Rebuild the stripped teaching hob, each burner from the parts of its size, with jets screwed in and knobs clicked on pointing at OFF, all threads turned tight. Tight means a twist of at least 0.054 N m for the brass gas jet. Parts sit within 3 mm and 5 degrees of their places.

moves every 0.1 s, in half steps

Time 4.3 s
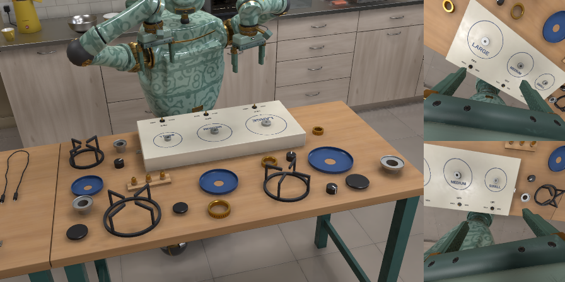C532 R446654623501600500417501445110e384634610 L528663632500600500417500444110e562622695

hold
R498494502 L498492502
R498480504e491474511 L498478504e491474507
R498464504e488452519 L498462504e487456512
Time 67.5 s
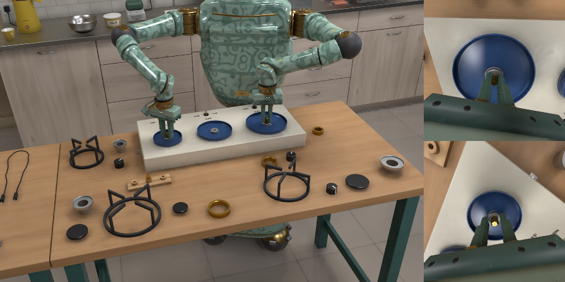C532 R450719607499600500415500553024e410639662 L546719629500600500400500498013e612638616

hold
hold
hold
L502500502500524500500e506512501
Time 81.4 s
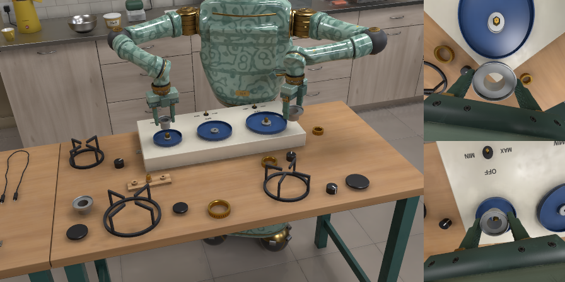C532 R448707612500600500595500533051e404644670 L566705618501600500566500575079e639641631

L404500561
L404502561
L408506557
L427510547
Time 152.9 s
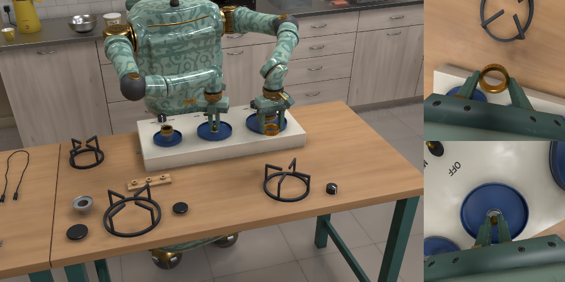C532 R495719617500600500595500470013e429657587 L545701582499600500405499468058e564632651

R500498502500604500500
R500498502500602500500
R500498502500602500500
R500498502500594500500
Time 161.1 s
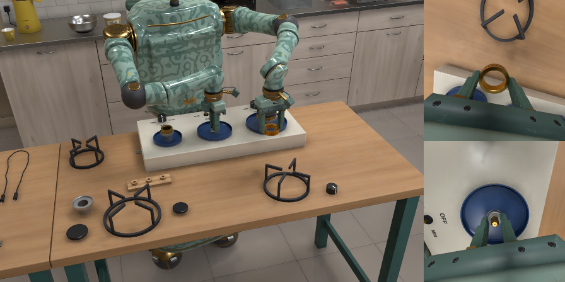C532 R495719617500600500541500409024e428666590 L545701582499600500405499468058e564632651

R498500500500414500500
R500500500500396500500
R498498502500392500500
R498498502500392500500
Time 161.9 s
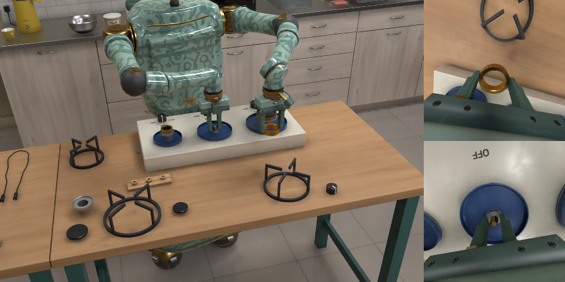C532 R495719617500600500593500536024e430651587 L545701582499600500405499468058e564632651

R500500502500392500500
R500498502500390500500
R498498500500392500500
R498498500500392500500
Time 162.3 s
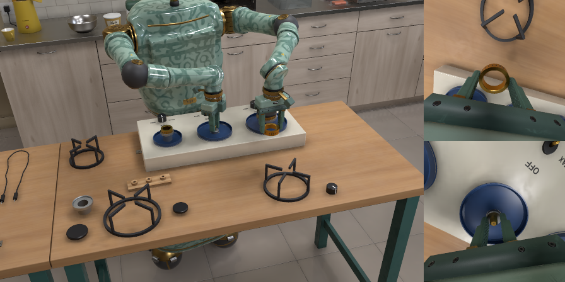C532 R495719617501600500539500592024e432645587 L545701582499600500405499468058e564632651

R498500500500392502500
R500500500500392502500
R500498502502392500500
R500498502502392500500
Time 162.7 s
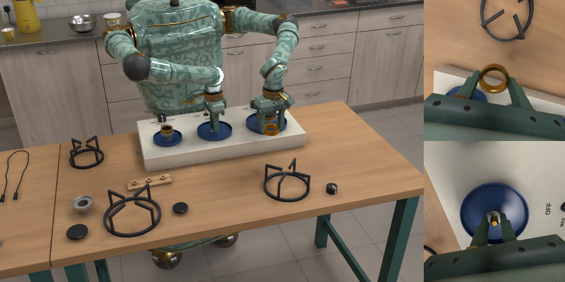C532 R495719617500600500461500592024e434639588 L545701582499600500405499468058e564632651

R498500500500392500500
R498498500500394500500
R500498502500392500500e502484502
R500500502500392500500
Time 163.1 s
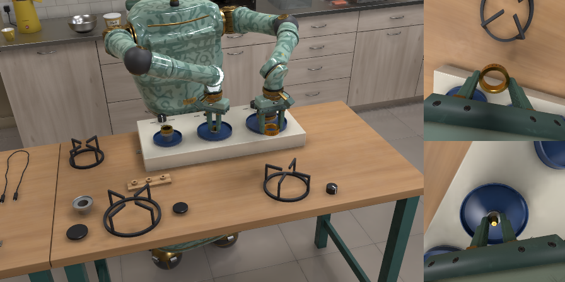C532 R495719617500600500406500535024e436634588 L545701582499600500405499468058e564632651

R498500500500394500500
R498498500500392500500
R498498500500392502500
R500498500500390502500
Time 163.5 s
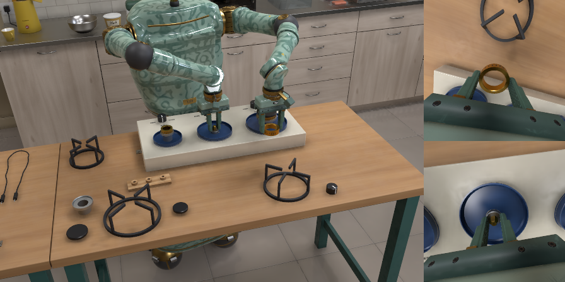C532 R495719617500600500410500457024e437630590 L545701582499600500405499468058e564632651

R500500502500400500500
R500498502502438500500
hold
hold
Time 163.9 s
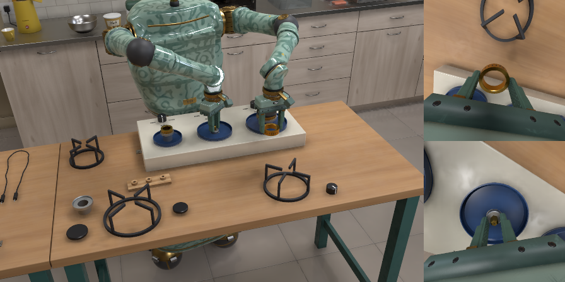C532 R495719617500600501440501420024e438628590 L545701582499600500405499468058e564632651

hold
R498500500498500500476
hold
R500500502500500500500
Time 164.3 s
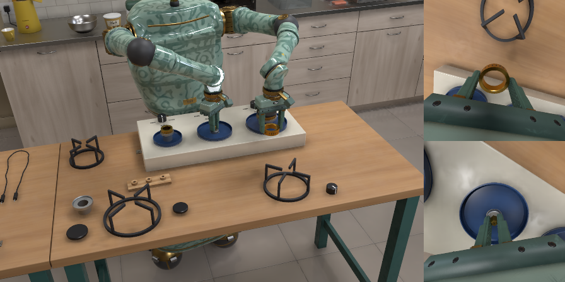C532 R495719618500600500440500420013e438628591 L545701582499600500405499468058e564632651

hold
R500498500500524500500
R500498500500568500500
R500498500500600500500
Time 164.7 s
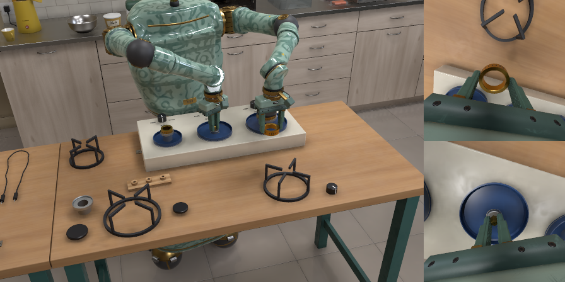C532 R495719618500600500418500443013e438629590 L545701582499600500405499468058e564632651

R500498500500608500500
R500498500498608500500
R498498500498608500500
R498498500500608498500
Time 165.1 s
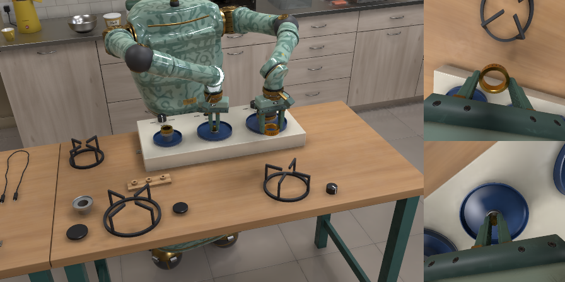C532 R495719618500600501402500520013e436633589 L545701582499600500405499468058e564632651

R498498500498610500500
R498498500498586500500
R498498500500540500500
hold
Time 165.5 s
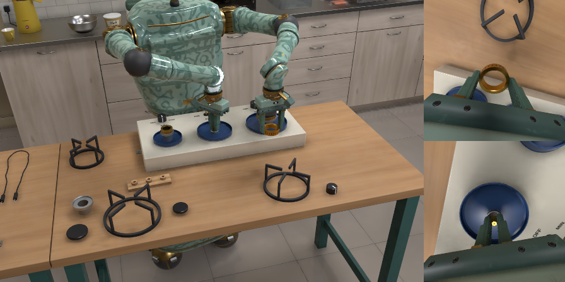C532 R495719617500600501423500564013e435636588 L545701582499600500405499468058e564632651

hold
R498498500500544500500
R498498500498590500500e491526495
R498498500498606500500
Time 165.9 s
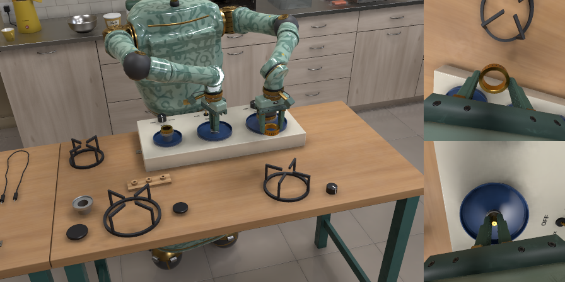C532 R495719617500600500457500590013e434638588 L545701582499600500405499468058e564632651

R498498500500608500500
R498498502500610500500
R498498502500610500500
R498498502500610500500
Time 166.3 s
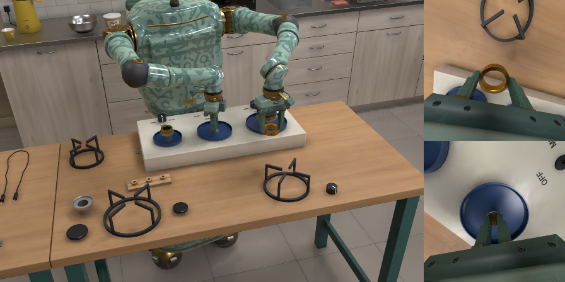C532 R495719617500600500536499593013e432644587 L545701582499600500405499468058e564632651

R498498502500608500500
R498498502500608500500
R498498502500608500500
R500498502500608500500
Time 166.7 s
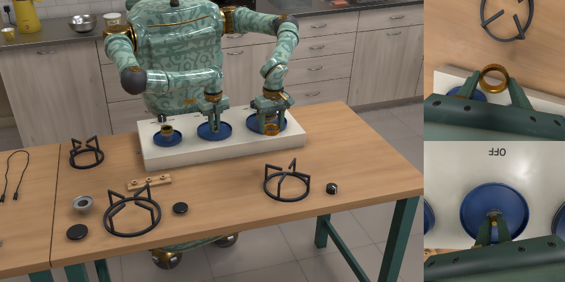C532 R495719617500600501592499538013e431651587 L545701582499600500405499468058e564632651

R500498502500602500500
R500498504500564500500
R500498504500522500511
hold
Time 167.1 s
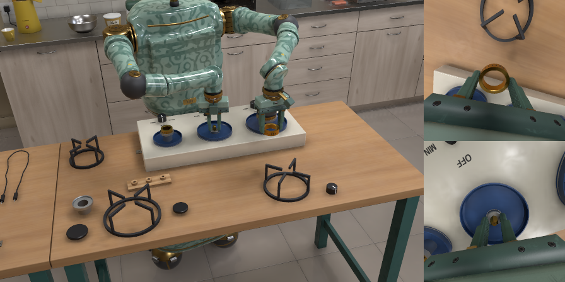C532 R495719617500600501600500500024e430655587 L545701582499600500405499468058e564632651

hold
hold
R498500500500492500500
R498498500500460500500
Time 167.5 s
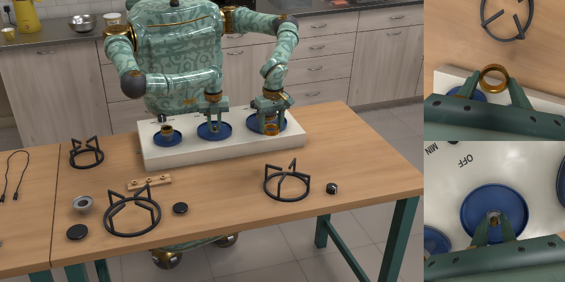C532 R495719617500600501600500506024e430655587 L545701582499600500405499468058e564632651

R500498500500426500500
R500498500500410500500
R498500502500408500500
R498500502500406500500
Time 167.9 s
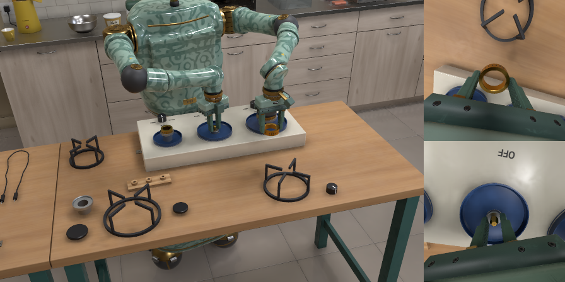C532 R495719617500600500576500566024e431649587 L545701582499600500405499468058e564632651

R500498500500412500500
R500498500500446500500
R498498500500480500500
hold
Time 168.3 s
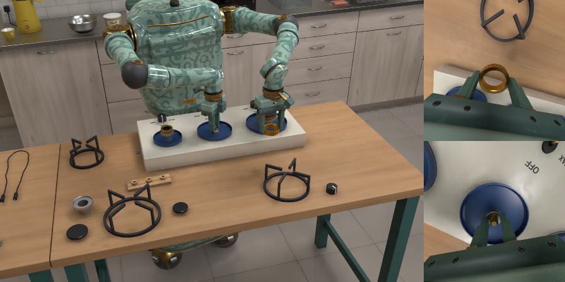C532 R495719617500600500549500587024e432646587 L545701582499600500405499468058e564632651

hold
R500500502500502500476
hold
hold
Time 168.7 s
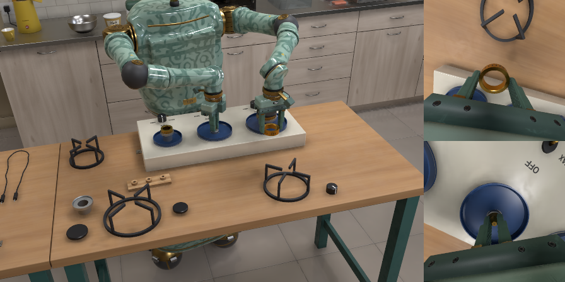C532 R495719617500600500550500587013e432646587 L545701582499600500405499468058e564632651

hold
R500498502500504500500
R500498502500522500500
R500498502500542498500
R500498502500552500500
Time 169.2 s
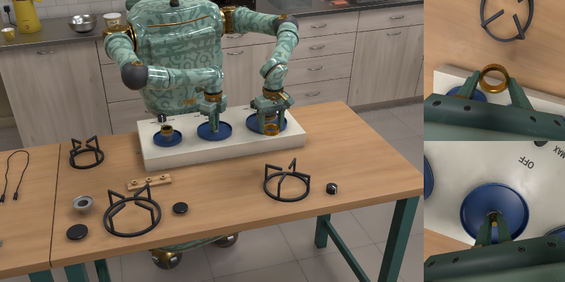C532 R495719617500600500563500578013e432647587 L545701582499600500405499468058e564632651

R500498502500554500500
R500498502500552500500
R500498502500552500500
R500498502500554500500
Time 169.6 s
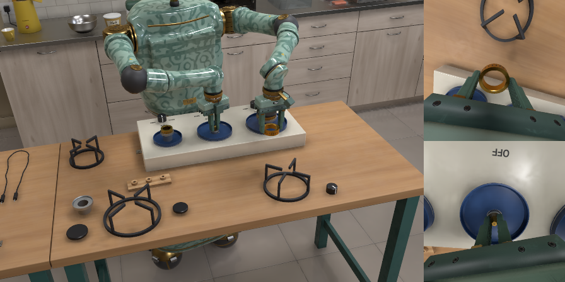C532 R495719617500600500588500547013e431650587 L545701582499600500405499468058e564632651

R500498502500552500500
R500498502500538500500
R500498502500524500500
R500498502498520500500
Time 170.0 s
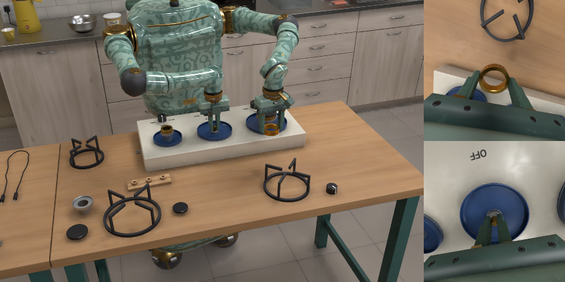C532 R495719617500600501598500521013e430653587 L545701582499600500405500468058e564632651

R500498502500494500500
hold
hold
hold
hold
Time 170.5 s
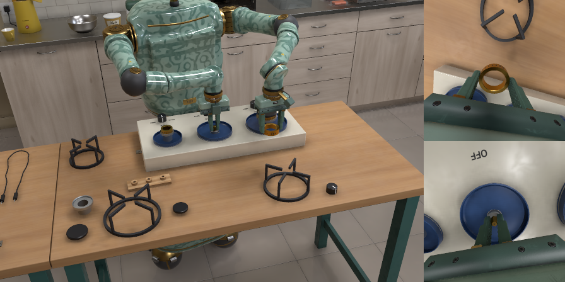C532 R495719617500600501597500523013e430652587 L545701582499600500405499468058e564632651

R500498500500500500511
hold
hold
R498500502
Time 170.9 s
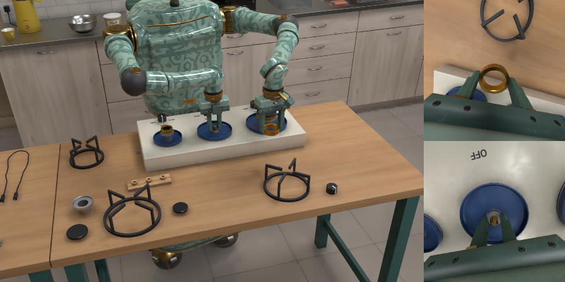C532 R495719617500600501597500523024e430652587 L545701582499600500405499468058e564632651

R498488502
R498464500
R480450484
R451456459500498500500
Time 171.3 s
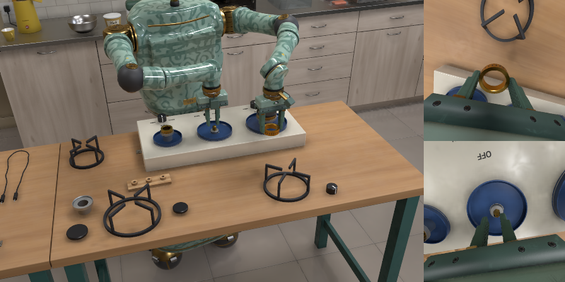C532 R492712615500600500597500523024e428648586 L545701582499600500405499468058e564632651

R429470440
R418482433500498500500
R416490431500498502540
R415496429500498502540
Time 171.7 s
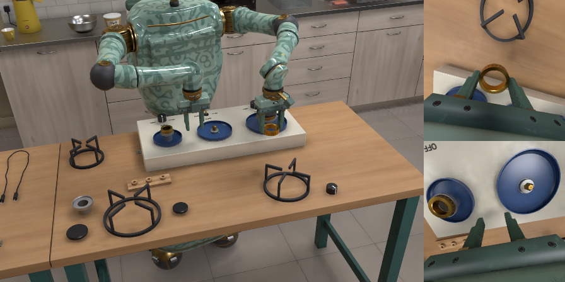C532 R475708600500600501597499525057e408643582 L545701582499600500405499468058e564632651

R415498429500498500540
R413500427500498500500
R415500429
R417498429498498502500
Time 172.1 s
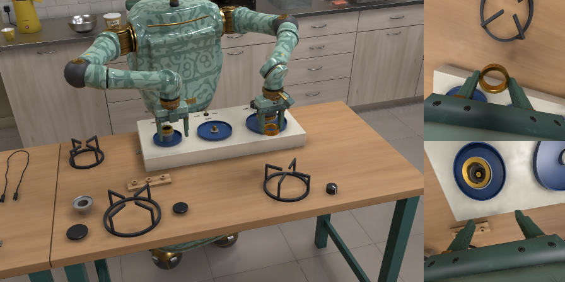C532 R456708584501600501597499526082e387641584 L545701582499600500405499468058e564632651

R417498429
R417500429500498502500
R415500429500496500500
R417500429
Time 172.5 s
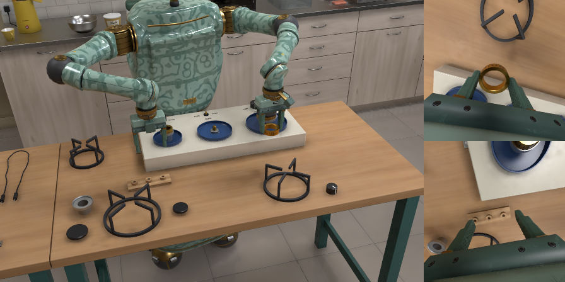C532 R438708569501600501596499528082e371640589 L545701582499600500405499468058e564632651

R418498431
R417498429498498502500
R415498427
R417498429500498500500
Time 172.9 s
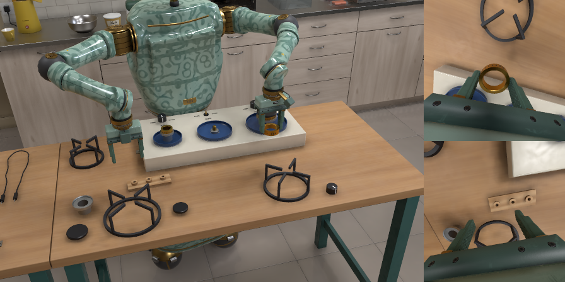C532 R420708553500600500596500529082e363640594 L545701582499600500405499468058e564632651

R415500427500498500500
R417502429
R418506431498498500500
R417512429
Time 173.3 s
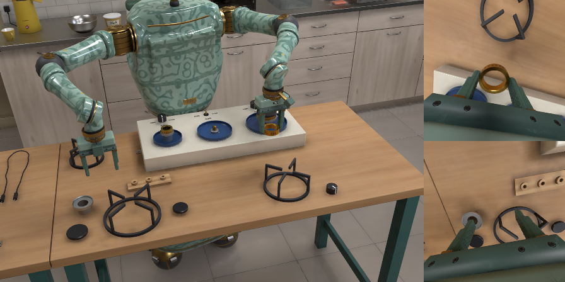C532 R401709538501600501595499531082e360640596 L545701582499600500405499468058e564632651

R424526434498498500500
R433544439
R448556453498498502500
R471560473
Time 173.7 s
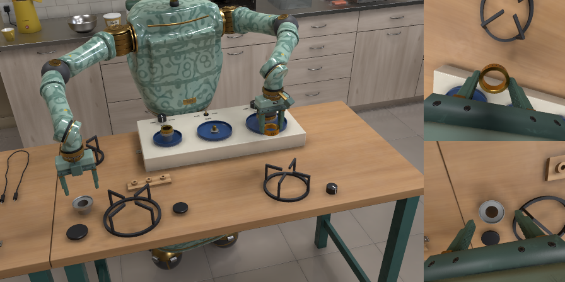C532 R387719526500600500595500532082e365645593 L545701582500600500405500468058e564632651

R491546489498498500500
R500522496
R502504500
hold
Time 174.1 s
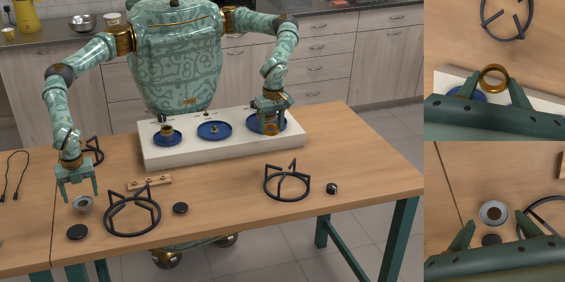C532 R387724525500600500595500533082e367648592 L545701582499600500405499468058e564632651

hold
hold
hold
R502498502
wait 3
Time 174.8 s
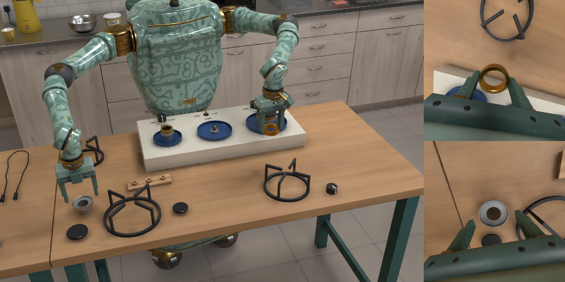C532 R387724525500600500595500533082e367648592 L545701582499600500405499468058e564632651

R498516502
R498532502502500500500
R498536502
R498530502
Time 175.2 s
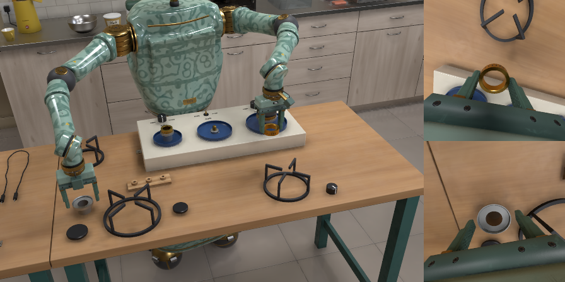C532 R387730525500600501595499533082e369651591 L545701582499600500405500468058e564632651

R500520502
R500514502
R500506500
R498502500
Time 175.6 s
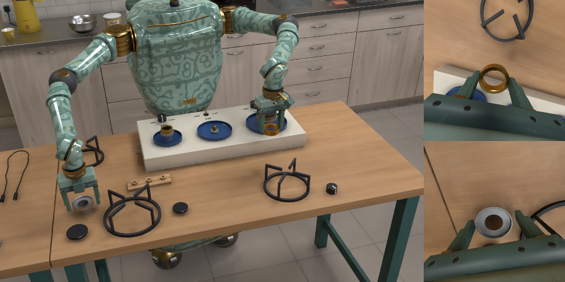C532 R387733525500600501595500533082e370653591 L545701582499600500405499468058e564632651

hold
hold
R500498502500500500472
hold
hold
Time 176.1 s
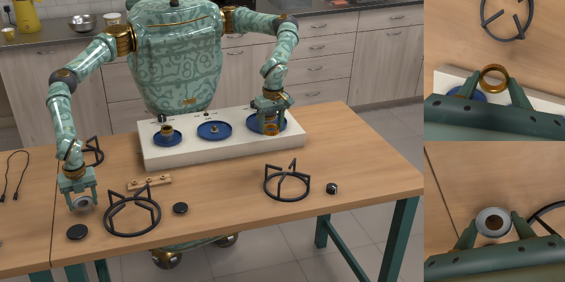C532 R387733526500600501595500533065e370653591 L545701582499600500405500468058e564632651

hold
R500494502
R500474502500496500500
R502450504500490500500e486466504
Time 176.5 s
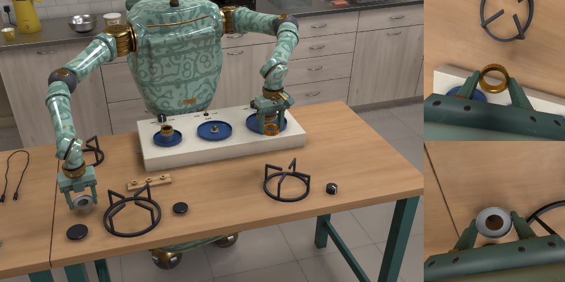C532 R387731526500600501594500534065e369651591 L545701582499600500405500468058e564632651

R509424511500484500500
R520406520500478500500
R536410536500474500500
R554420550500472500500
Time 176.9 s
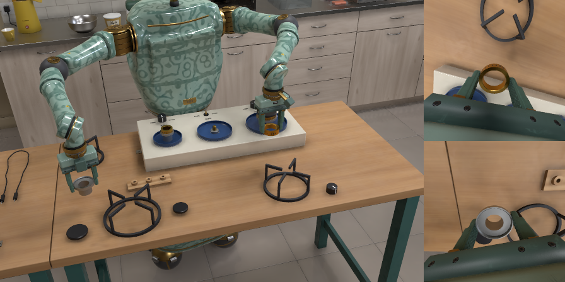C532 R392713530500600500588500548065e363642594 L545701582499600500405499468058e564632651

R567444563502472500500
R576464570502474500500
R581480575502472500500
R581490575502472500500
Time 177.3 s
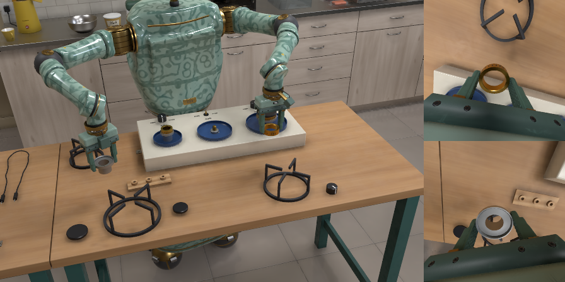C532 R407705544500600500576500564065e359638596 L545701582499600500405500468058e564632651

R583496577502472500500
R583498577502474500500
R583498577502472498500
R583498575500472498500
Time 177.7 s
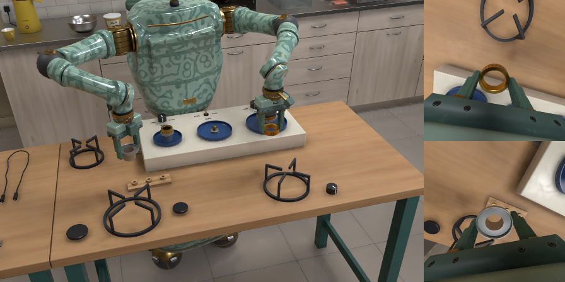C532 R425704560500600500562500579065e363637594 L545701582499600500405500468058e564632651

R583500577500474500500e543492475
R583500577502474500500e549488474
R583498577502472500500e555492474
R583496577500472498500
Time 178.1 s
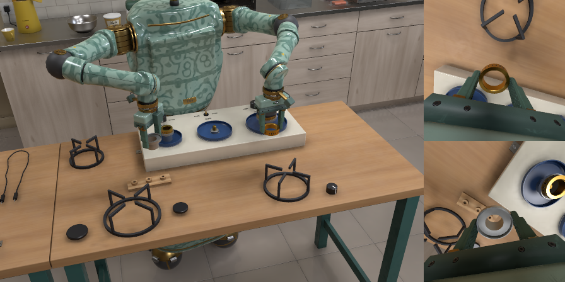C532 R443704576499600500545500590065e374635589 L545701582499600500405499468058e563631651

R579500576500472498500
R583498573502472498500
R583498575502474500500
R581500577500474500500
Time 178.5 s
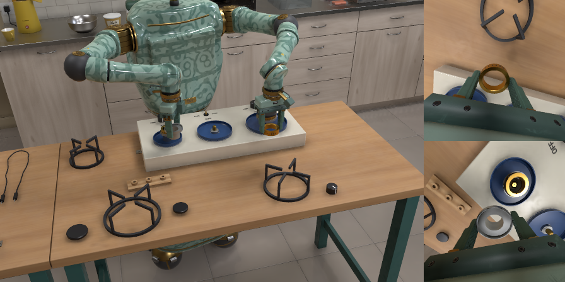C532 R461704592500600501526500597065e391635583 L545701582500600500405500468058e563632651

R581500575500472498500
R583500575500472498500
R581502573502474500500
R576504570502474500500
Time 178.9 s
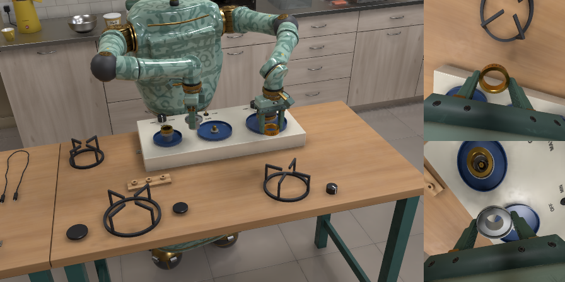C532 R478704607499600500506500600065e412636582 L545701582499600500405500468058e563632651

R563510559500478498500
R545514541500484498500
R523510522
R507502507
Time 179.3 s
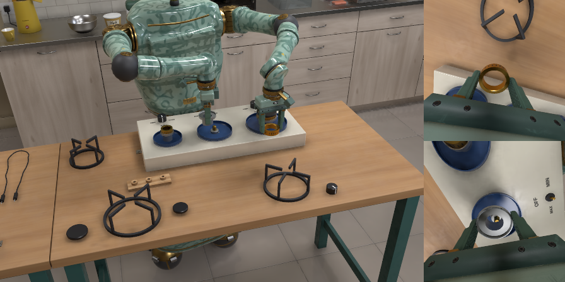C532 R489707617500600501493499600065e426638585 L545701582499600500405499468058e563632651

hold
hold
hold
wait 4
R521502504
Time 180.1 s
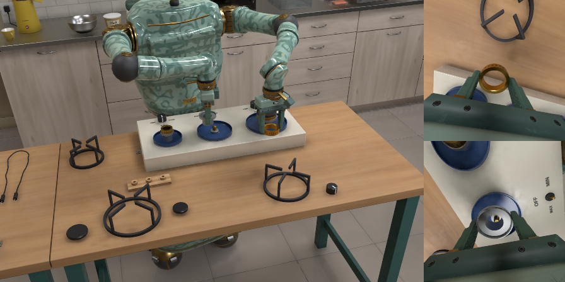C532 R489707617500600501493499600065e426638585 L545701582499600500405499468058e563632651

R537508504
R531524505
R514536502498498498500
R502536502
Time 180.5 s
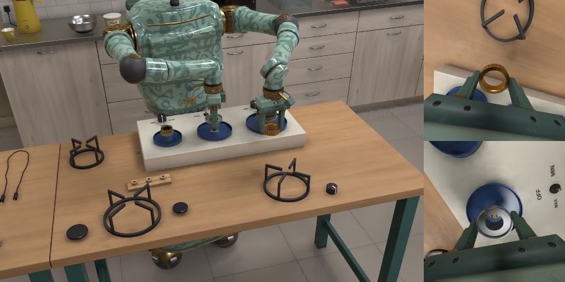C532 R495712617500600500493500600065e431641586 L545701582499600500405499468058e563632651

R498528502
R500520502
R500514502
hold
